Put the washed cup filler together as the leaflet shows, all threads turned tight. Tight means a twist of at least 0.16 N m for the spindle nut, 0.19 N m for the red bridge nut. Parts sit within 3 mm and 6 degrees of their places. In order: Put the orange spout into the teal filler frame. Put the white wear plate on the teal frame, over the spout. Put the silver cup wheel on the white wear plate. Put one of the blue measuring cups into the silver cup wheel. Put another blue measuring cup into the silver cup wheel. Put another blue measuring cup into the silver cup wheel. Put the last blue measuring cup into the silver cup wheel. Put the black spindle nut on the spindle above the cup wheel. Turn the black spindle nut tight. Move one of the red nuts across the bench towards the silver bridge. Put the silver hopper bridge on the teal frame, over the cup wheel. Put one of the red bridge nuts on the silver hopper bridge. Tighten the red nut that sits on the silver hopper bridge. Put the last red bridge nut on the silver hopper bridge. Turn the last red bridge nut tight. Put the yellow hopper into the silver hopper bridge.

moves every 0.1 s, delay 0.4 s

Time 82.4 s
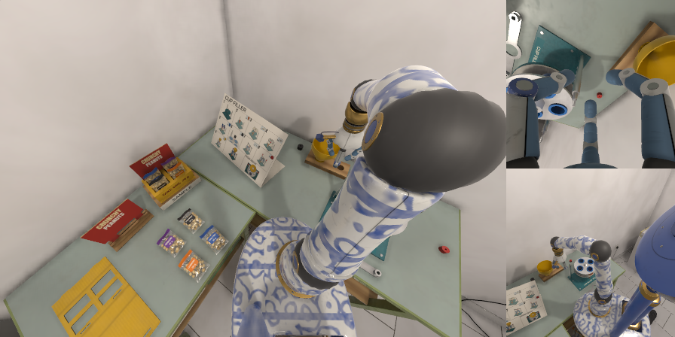C556 R578623352511599499550495586045t500469646i526515646m473515646e541532282

R495519560501498504500i502501501m498501500
R500524558501498503500
R503531556502498502500
R505538552502498502500
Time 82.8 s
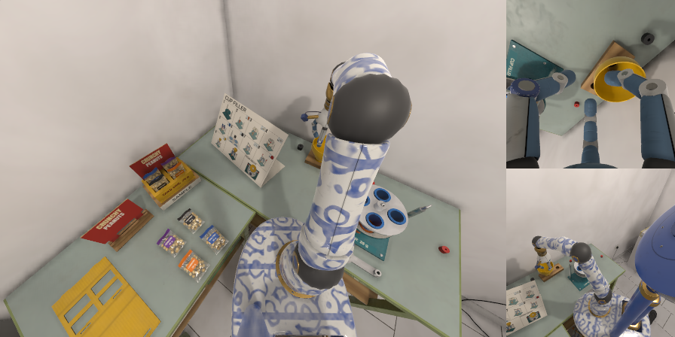C556 R571626378507600499548498588044t500470647i526515646m474515647e540541305

R506546544501499502500
R506552537501499502500
R505557527502499502500
R503557518
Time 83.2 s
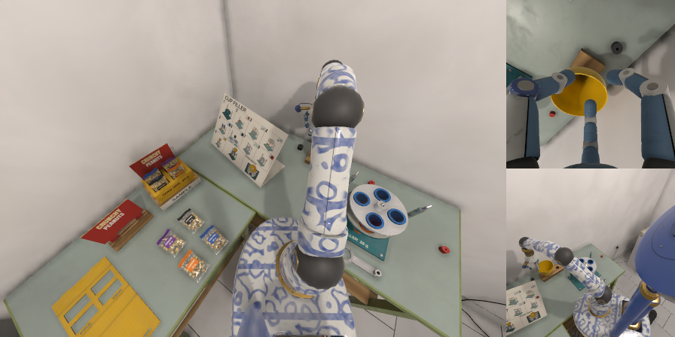C556 R571639402503600499545500589045t500469647i526516647m473515646e545561326

R502546509
R502533504
R502518501
hold
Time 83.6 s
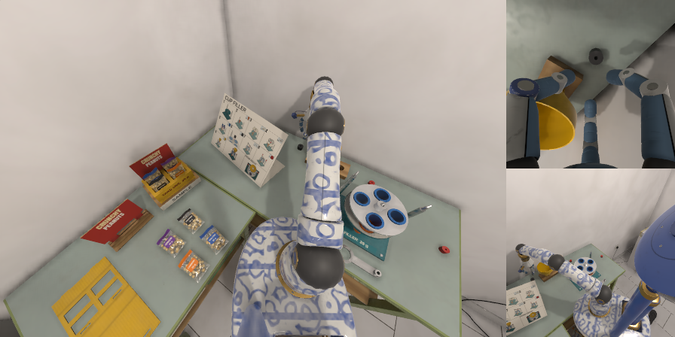C556 R573662414500600499544501590046t500469647i526516647m473515646e550582338

R500501500
hold
R500502500
R498509500
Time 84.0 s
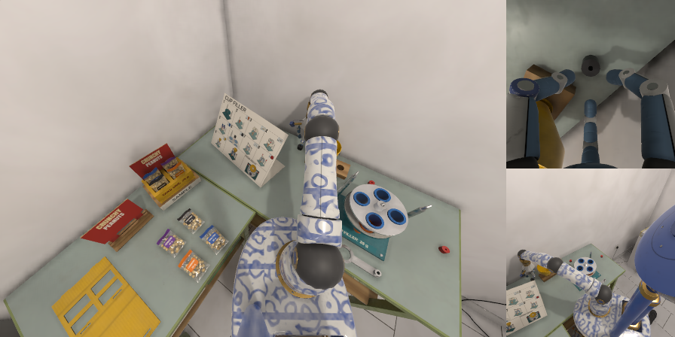C556 R573671415500600500544500590046t500469647i526516647m473515646e550586340

R496518500
R496522500500499500500
R497522500
R499521500
R500517500
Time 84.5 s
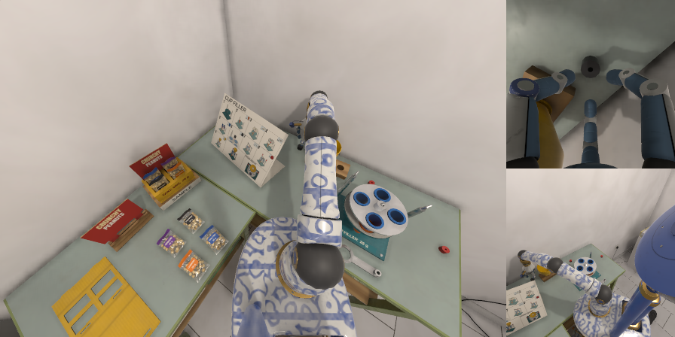C556 R573674415500600500544500590046t500469647i526516647m473515646e550588340

R500510500
hold
hold
Rt500503500i498498500m502499500
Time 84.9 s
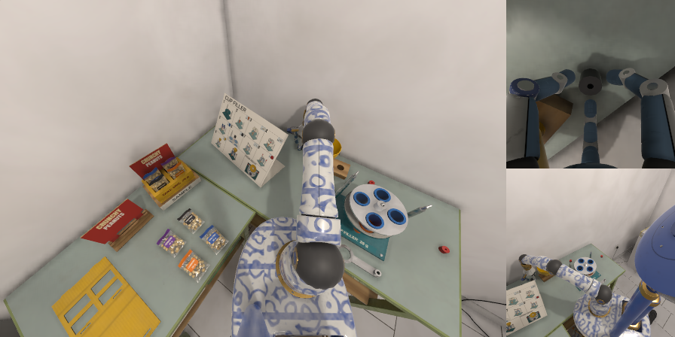C556 R572684415500600500543500590046t500469647i526516647m473515646e550593342

Rt500509500i493495500m507496500
Rt500512500i490494500m510495500
Rt500512500i489494500m510494500
Rt500505500i490495500m510494500
Rt500503498i496498498m504498498
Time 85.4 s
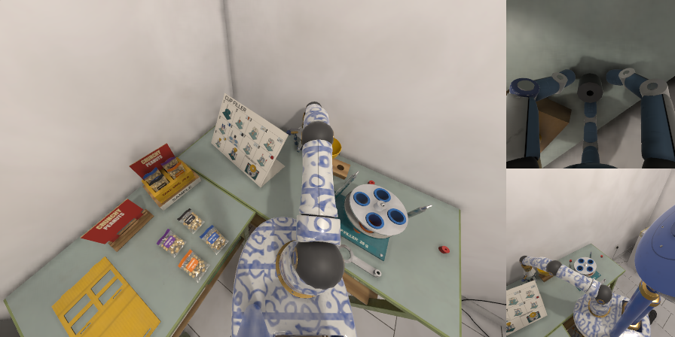C556 R572685415500600500543500590043t500471647i526515647m474515646e550593342

Rt500508496i490494494m510494494
Rt500513493i484491489m516491490
Rt500513494i483491490m517491491
hold
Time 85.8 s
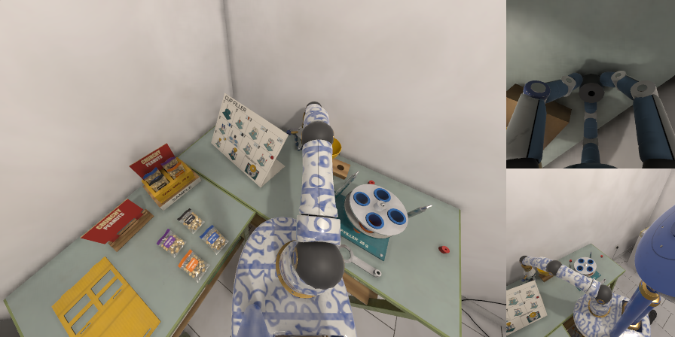C556 R572685415500600500543500590028t500479648i519511649m480511648e550593342

hold
R500491500i484492492e496496500
R500479499
R499466497
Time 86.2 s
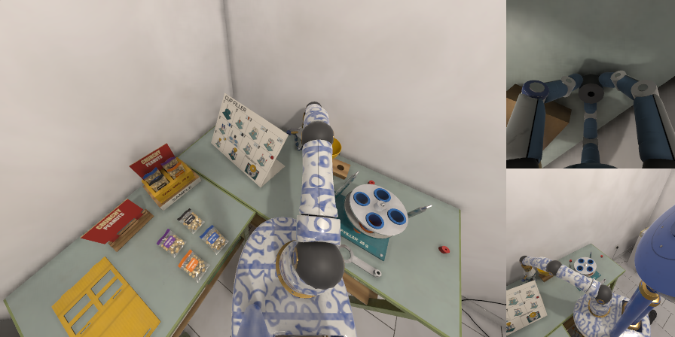C556 R572685415500600500543500590026t500480646i519510646m481511646e550593342

R499457493
R499451490
R498451487
R497451486
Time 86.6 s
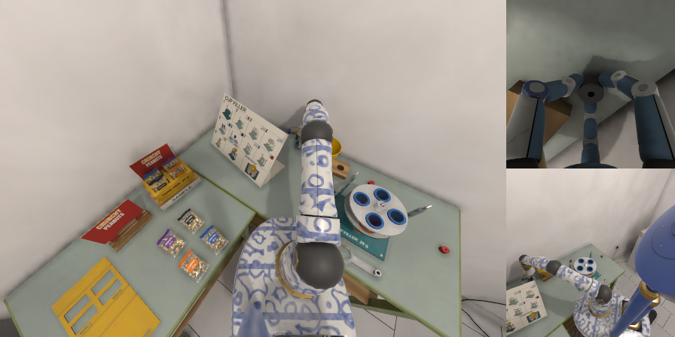C556 R571677415500600500543499590026t500480646i519510646m481511646e548588340

R497451485
R497452485
R497454486
R497464489i483493492m516491491
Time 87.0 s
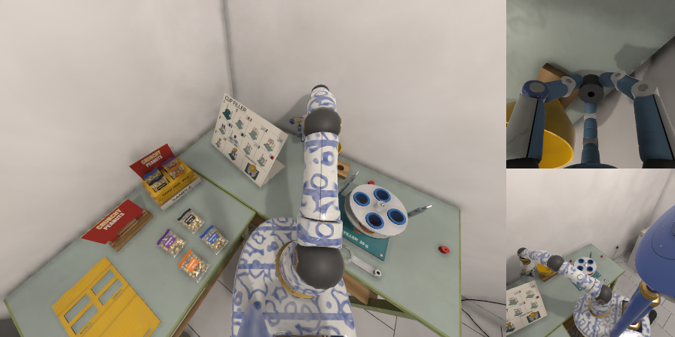C556 R570656410500600501543499590026t500480646i519510646m481511646e546572334

R498476492
R500489496
hold
R500500500
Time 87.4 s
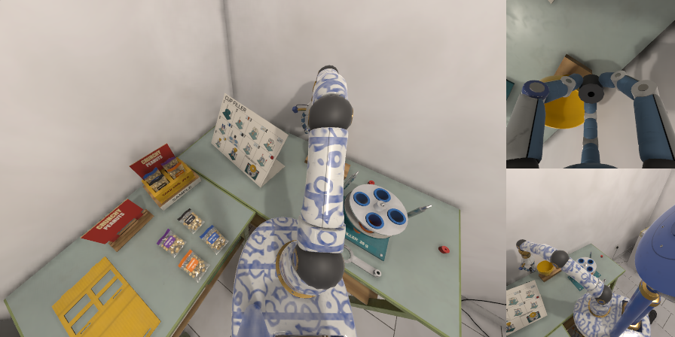C556 R569636404500600501543499590026t500480646i519510646m481511646e544561326

hold
B500500499
B497500493
B493501481
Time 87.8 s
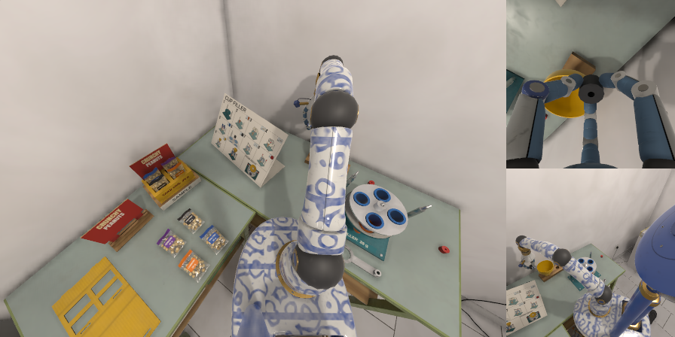C556 R569634403500600500543500590026t500481646i518510646m480511646e544559325

B488502468
B484503456
B480504445
B478505436
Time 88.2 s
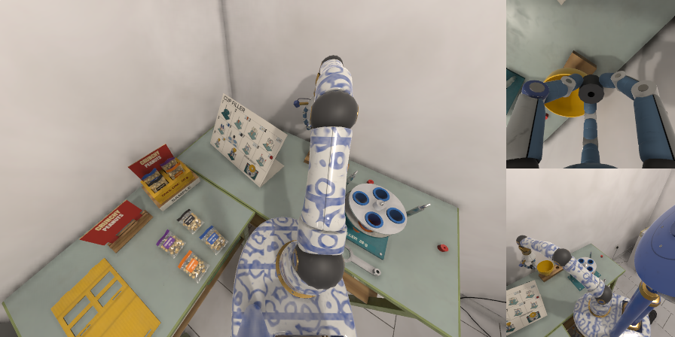C556 R569634403500600500543500590026t500481646i518510646m480511646e544560325

B476506431
B474506428
B473506427
B474506428
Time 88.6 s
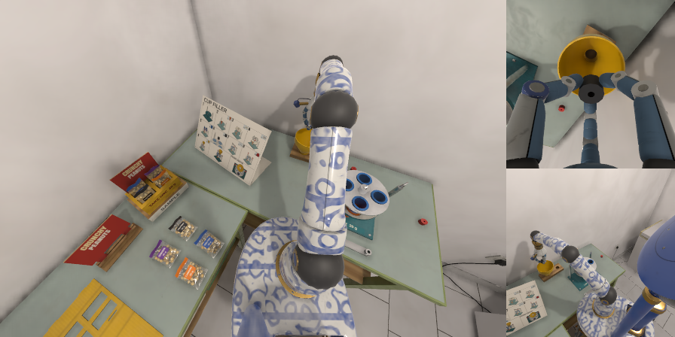C556 R569634403500600500543500590026t500481646i518510646m480511646e542560327

B476505432
B479504439
B482504448
B485503459
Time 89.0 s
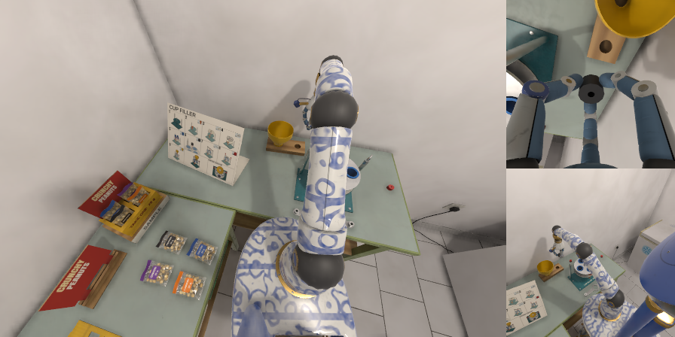C556 R569634403500600500543500590026t500481646i518510646m480511646e544560326

B489502472
B494501485
hold
hold
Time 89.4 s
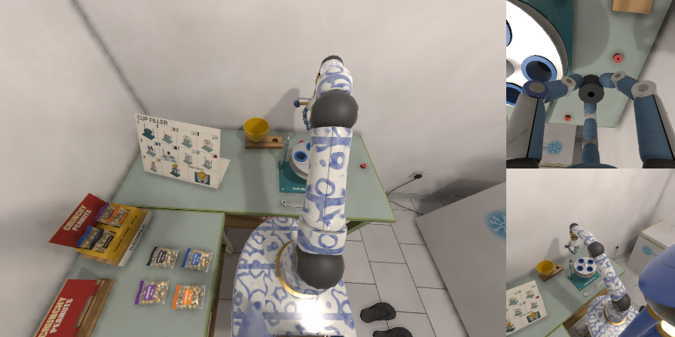C556 R569634403500600500543500590026t500481646i518510646m480511646e544559326

hold
hold
R500496495500492500500
R499492491500483500500
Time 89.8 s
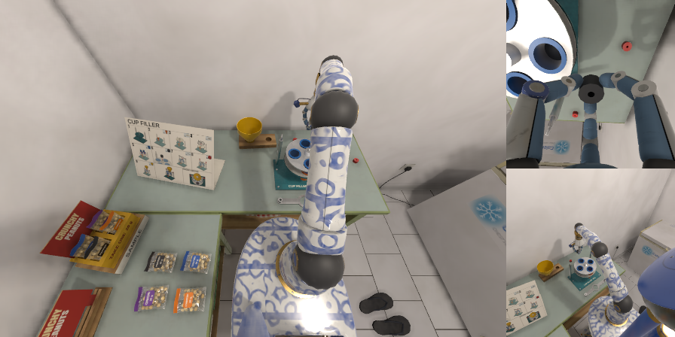C556 R569634403500600500543500590026t500481646i518510646m480511646e544559325

R499489488500475500500
R499489486500468500500i484493492m517492491
R499490486500464500500
R499490487500464500500
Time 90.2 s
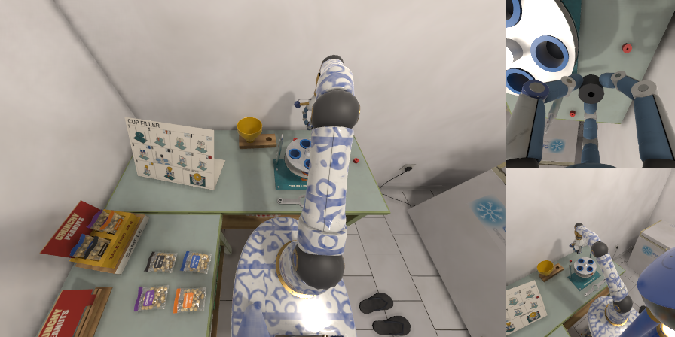C556 R569632401500600500532500595026t500481646i518510646m480511646e545557323

R499493487500464500500
R499495487500463500500
R499497487500463500500
R499498487500464500500
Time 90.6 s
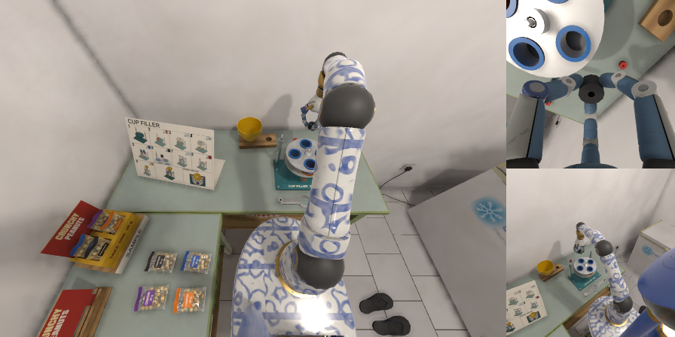C556 R568628395500600501480500598026t500481646i518510646m481511646e546551317

R499500487500465500500
R499501487500464499500
R499501487500464500500
R499502487499464500500
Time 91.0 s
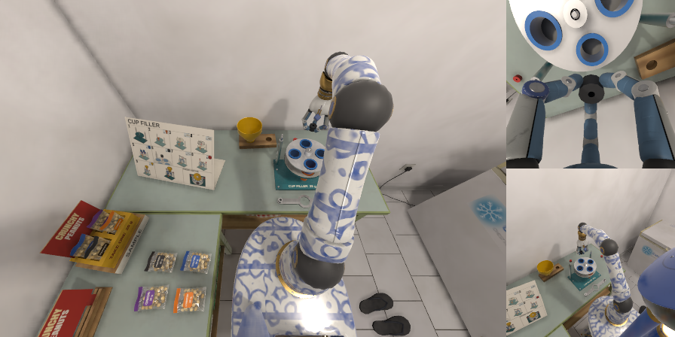C556 R568626389500600501431499573026t500481646i518510646m481511646e548546311

R499503487500464500500
R499504487500464500500
R499504486500464500500
R499505486500464500500
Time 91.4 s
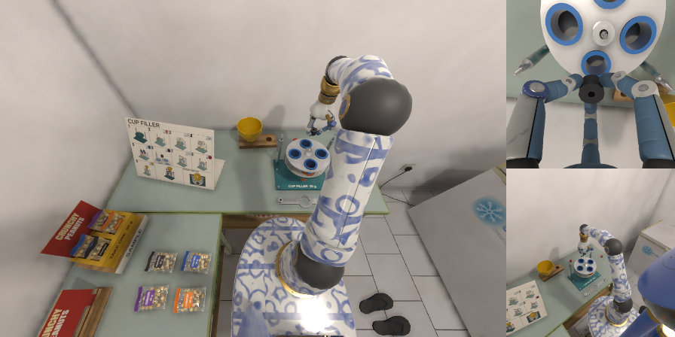C556 R567627384500600500403500526026t500481646i518510646m481511646e550543306

R499505485500464500500
R498506483500465500500
R499505484500472500500
R499504488500480500500
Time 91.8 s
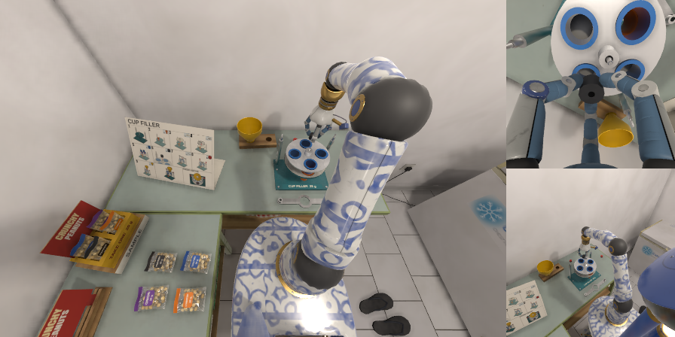C556 R567629378500600500404500471026t500481646i518510646m481511646e552540301

R499502493500489500500
hold
hold
hold
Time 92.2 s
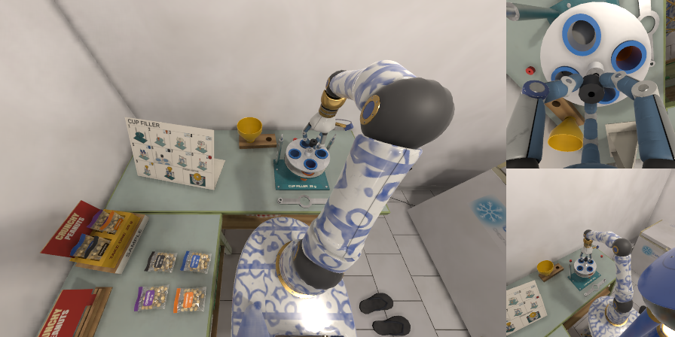C556 R566631371500600500425500434026t500481646i518510646m481511646e553538296

R498504501i483494492
R496508501
R497510501
R499509501
R500506500
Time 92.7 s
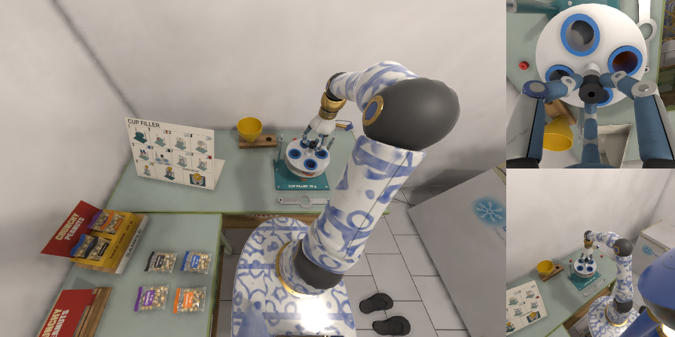C556 R566632371500600500427500431026t500481646i518510646m481511646e553538296

hold
hold
hold
R501501500
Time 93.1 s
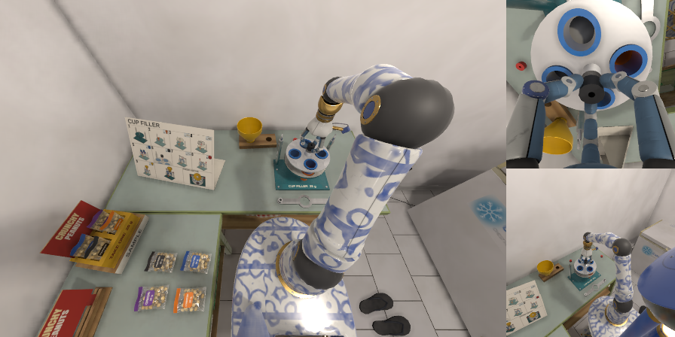C556 R565636371500600500427500431026t500481646i518511646m480511646e553539298

R501503500500504500500
R501503500500524500500
R501501500500547500500
R500501500499557500500
R500501500499559500500
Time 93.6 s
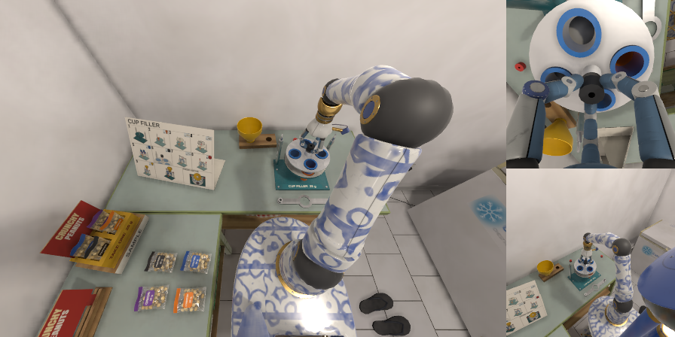C556 R565637371500600500422500437026t500482646i518512646m480512646e553539298

R500501500500560500500
R501501501500560500500
R501501501500559500500
R501501502500559500500
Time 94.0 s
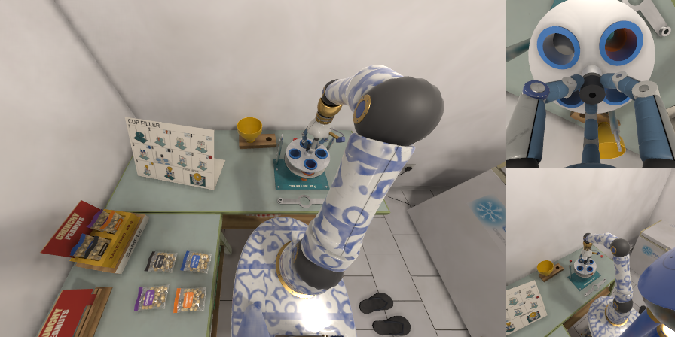C556 R565637371500600500400500504026t500482646i519512646m481513646e550539299

R501501502500559500500
R501501502500559500500m514489493
R502501502500559500500e488502504
R502502502500560500500i480494491m513489493
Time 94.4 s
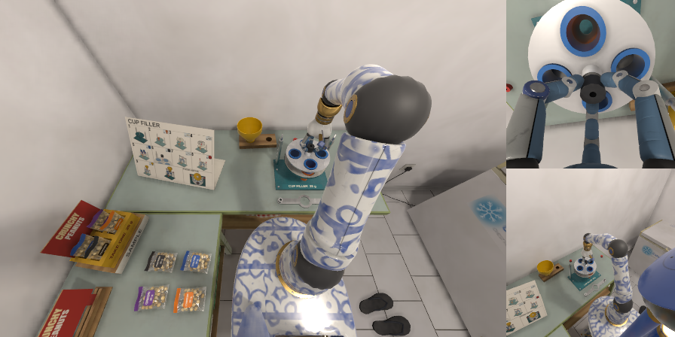C556 R565637371500600500441500581026t500482646i520511646m483513645e546539300

R502502502500560500500
R502502501499559500500
R503502501499559500500i480496491
R503502501500560499500
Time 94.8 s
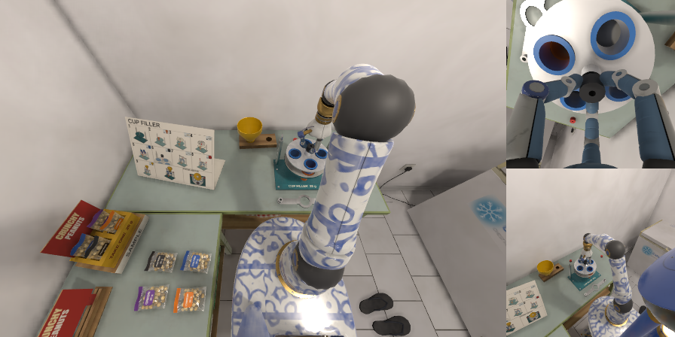C556 R565637371500600500536500593026t500480646i520510646m483512645e542539301

R503502501500560499500
R503502501500560500500
R503502501499559500500i482496493m513492494
R503502500499559500500
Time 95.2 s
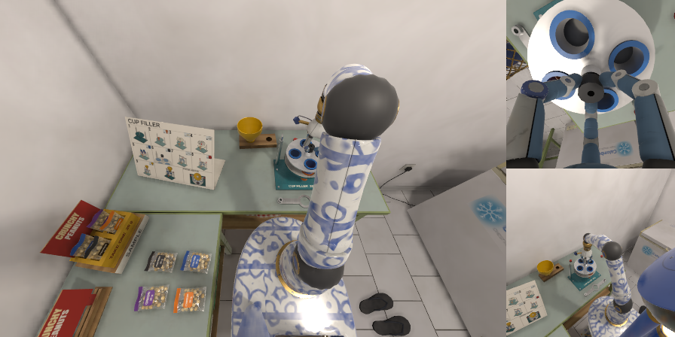C556 R565637371500600500591500541026t500479646i519510646m483510645e538540302

R503502500499559499500i484495493
R503502500499559499500
R502502500499559499500i486494493m516493492e483505506
R502502499500560499500
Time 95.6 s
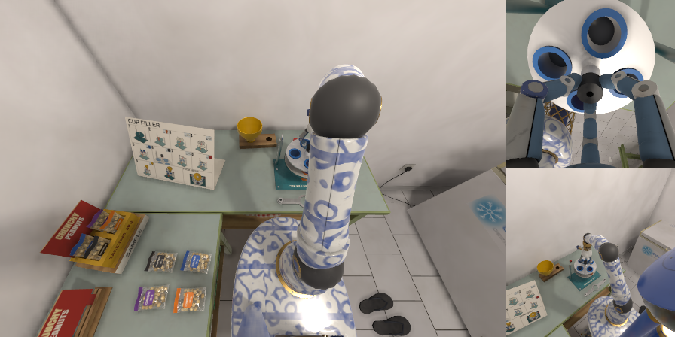C556 R565637371499600500589501454026t500479646i517511646m481510646e534541303

R502503499499559500500i487492494
R502502500499555500500t500510496i490494496m513494495
R502502500499534499500t500503499i496498499m504498499
R502502500500513499500t500499500i500501500m500499500
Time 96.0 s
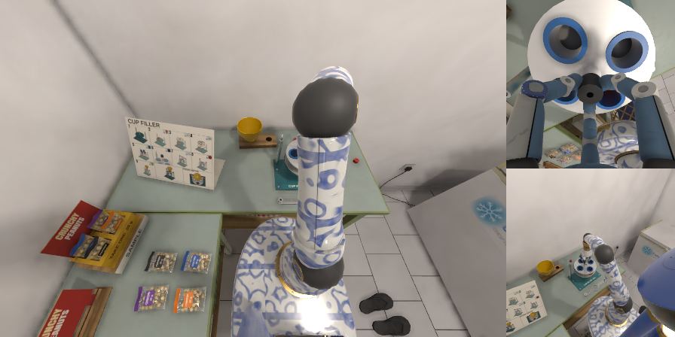C556 R565637371500600501509501400026t500480646i516512646m480510646e527543305

R502502500500503500500t500498500i501501500m499499500
Rt500497500m499500500
Rt500497500i502501499m499500499
Rt500493500i505502500m496502499
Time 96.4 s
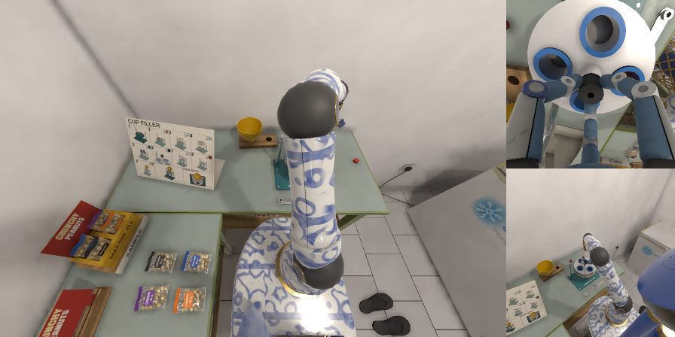C556 R565637371500600500468501405028t500480646i517512646m479512647e523545307

Ri506502500m496503499
Ri506501501m496504500
Rt500498500m499502500
Rm501500500
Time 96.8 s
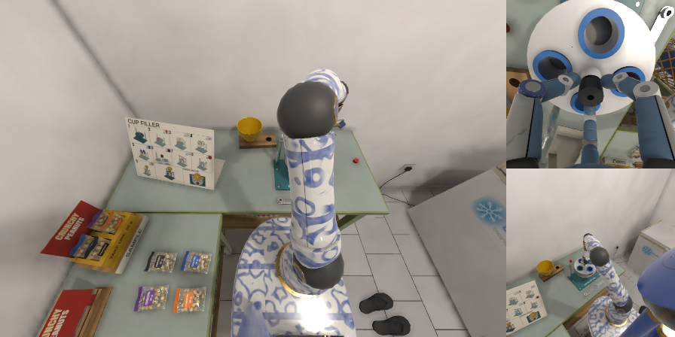C556 R565638371500600500468500405034t500475646i519513646m476512646e523545307

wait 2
R499500499500475500500m501500501
R499499499500450500500
R499499499501442500500
R499499500501441500500
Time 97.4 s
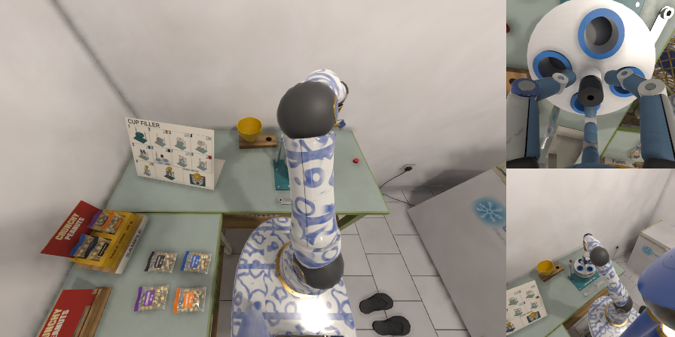C556 R565638371500600500468500405042t500471646i525514646m474515646e523545307

R499499500501441500500
R499499500501441500500
R499499500500441500500
R500499499500441500500
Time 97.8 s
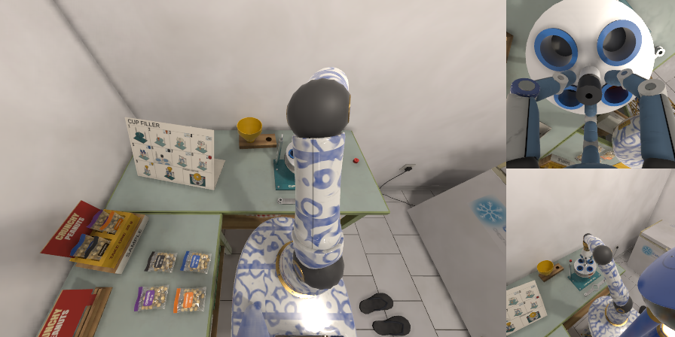C556 R564637371500600500548500412042t500471646i525514646m475515647e529542305

R500499500501441500500
R500499500501442500500
R500500500500442500500
R500500500500441500500
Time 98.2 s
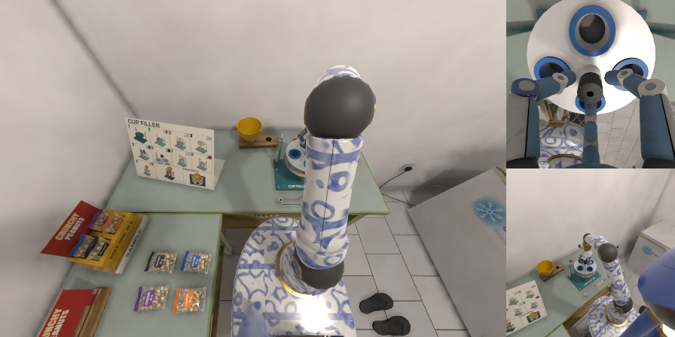C556 R564637371500600500596500472042t500471646i525514646m475515647e535540303

R500500500500441500500
R500500500501441500500
R500500500501441500500
R500499500500441500500
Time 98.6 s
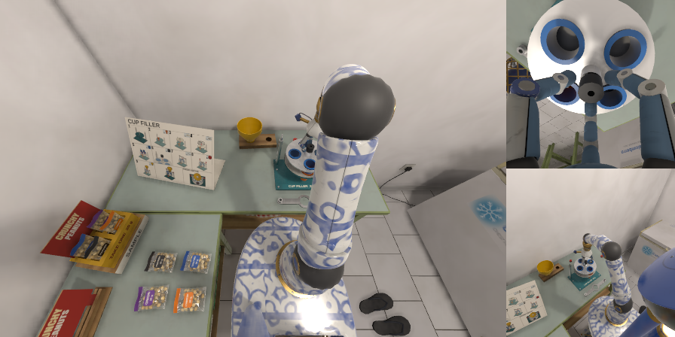C556 R564637371500600500582500557042t500471646i525514646m475515647e539539301

R500499500500441500500
R500500500500441500500
R500500499500441500500
R500500500500441500500
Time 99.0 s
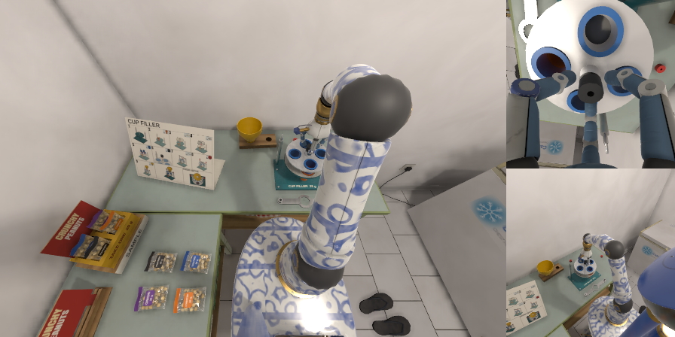C556 R564637371500600501506499600042t500471646i525514646m475515647e543539300

R500500500500441500500
R500500500501441500500
R500499500501442500500
R500499500500441500500t500502500i498499500m503498500
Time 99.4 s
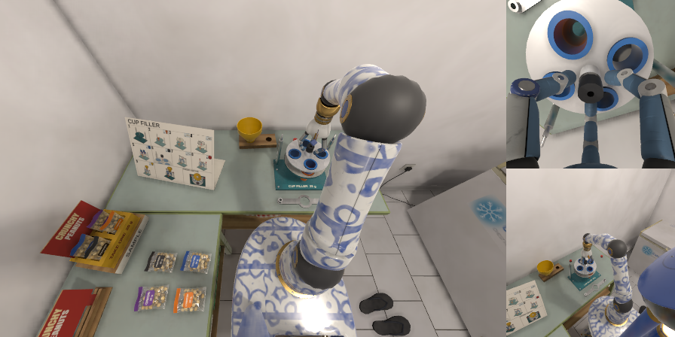C556 R564637371500600500426500567042t500471646i525514646m475515647e547539299

R500500500500441500500t500508500i493496500m508495500
R501500500501445500500t500511500i490494500m511493500
R500500500501466500500t500511500i490494500m511493500
R500500500500493500500t500509500i493496500m503499499
